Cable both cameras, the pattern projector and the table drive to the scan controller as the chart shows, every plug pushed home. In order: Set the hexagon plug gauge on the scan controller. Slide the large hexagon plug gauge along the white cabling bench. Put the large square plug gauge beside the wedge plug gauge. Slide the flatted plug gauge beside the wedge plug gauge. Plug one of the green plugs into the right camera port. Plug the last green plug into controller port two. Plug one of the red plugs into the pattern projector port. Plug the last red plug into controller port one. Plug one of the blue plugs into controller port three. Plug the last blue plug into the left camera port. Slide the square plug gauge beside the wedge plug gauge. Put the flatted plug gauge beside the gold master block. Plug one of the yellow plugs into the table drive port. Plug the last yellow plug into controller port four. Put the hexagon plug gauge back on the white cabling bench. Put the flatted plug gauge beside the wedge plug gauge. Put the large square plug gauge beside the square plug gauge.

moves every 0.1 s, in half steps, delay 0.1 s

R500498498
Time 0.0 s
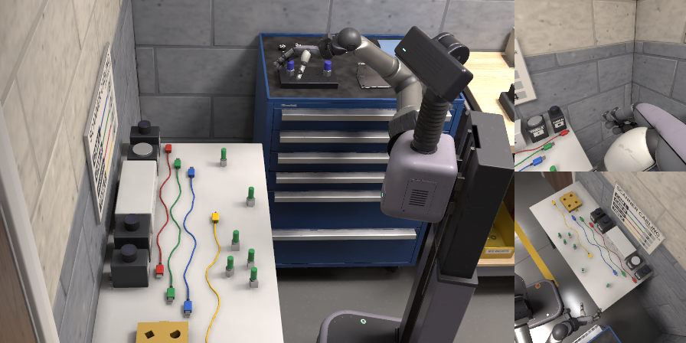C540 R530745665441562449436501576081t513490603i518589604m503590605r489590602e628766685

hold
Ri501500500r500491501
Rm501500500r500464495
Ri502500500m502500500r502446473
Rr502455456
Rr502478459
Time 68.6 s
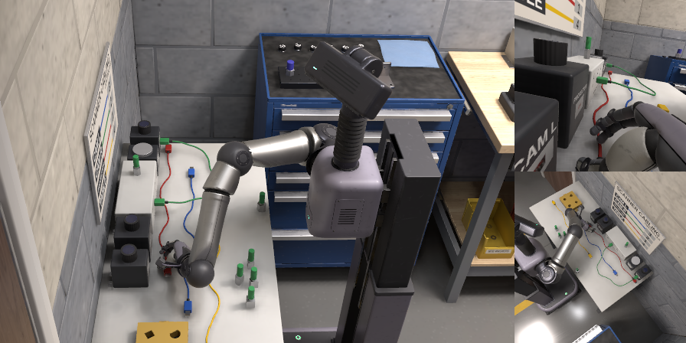C540 R447818540435573523516484597028t512519605i520560605m505560605r492534555e493749562

R501488504505462493500
R501486504507458491500t501500500
R498486502507456491500
R500486502507456491500
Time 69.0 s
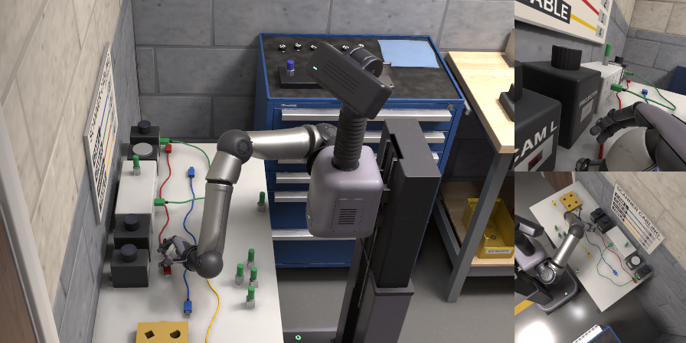C540 R447816540435575510492480598029t513518605i520560605m505560605r492534555e493743566

R500486502507458491500
R500486502507458491500
R502486502507458491500
R502486502507456491500
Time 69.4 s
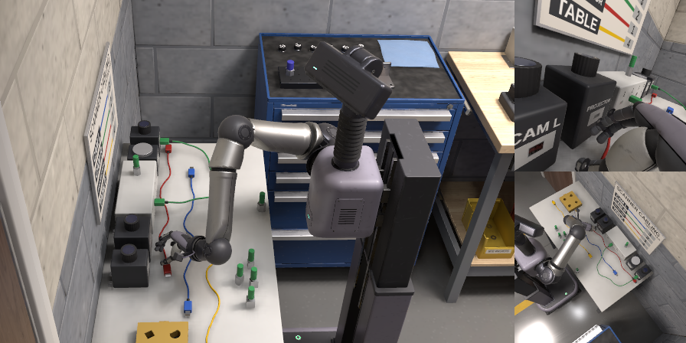C540 R447814540438579496465477591029t513518605i520560605m505560605r492534555e493735571

R504488501507456491500
R504488501507458491500
R504490501507458491500
R504490499507458491500e513464532
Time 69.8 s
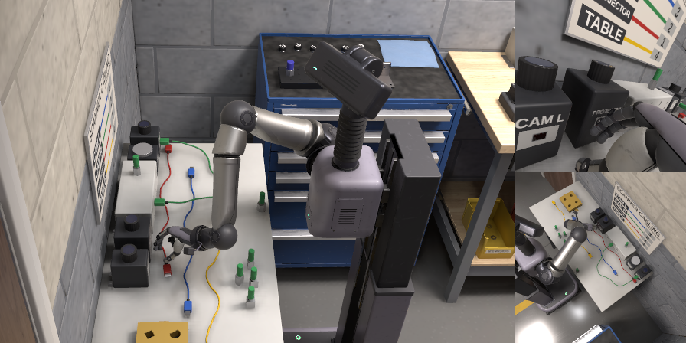C540 R448812540446582483441477577029t513518605i520560605m505560605r492534555e495729577

R506490499507456491500e515464532
R508490499506456489500
R510490498506458489500
R510490498507458491500
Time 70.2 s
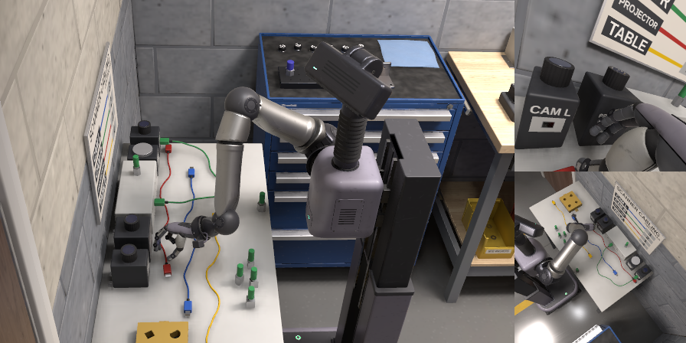C540 R449811539455586474423478560029t513518605i520560605m505560605r492534555e497723583

R510492496507458491500
R510492496507456491500
R508494497507456491500
R506494497507456491500
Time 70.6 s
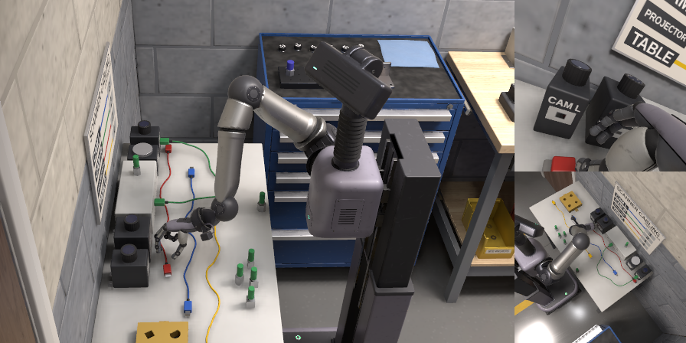C540 R451810539470590467407481533029t513518605i520560605m505560605r492534555e499719591

R506494497507458491500
R506494497507458491500
R506494497505462491500
R506496497505468491500
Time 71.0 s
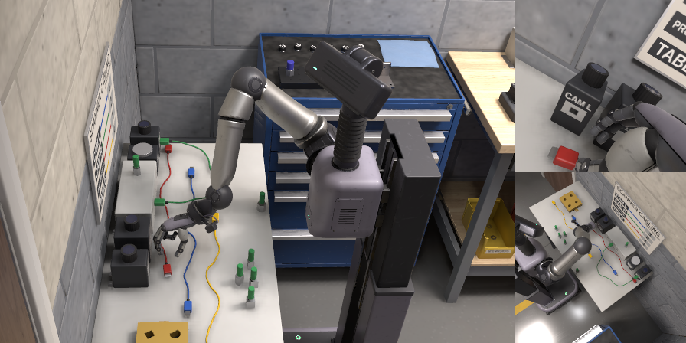C540 R452809538485592465401486506029t513518605i520560605m505560605r492534555e500716598

R504498497503480495500
R502498498502490498500
hold
hold
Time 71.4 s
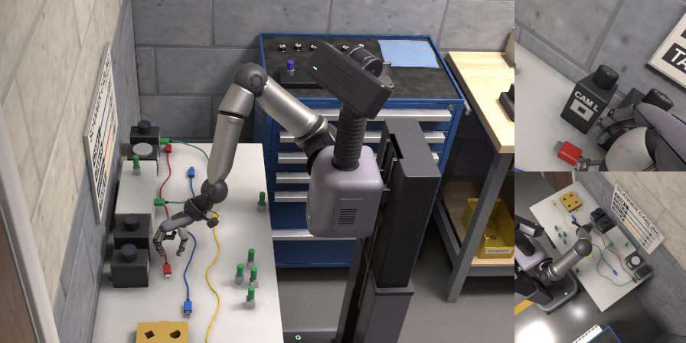C540 R453809538492593465401489494029t513518605i520560605m505560605r492534555e501715600

hold
R492520487500486500500
R484542476500476500500
R484558478500478500500
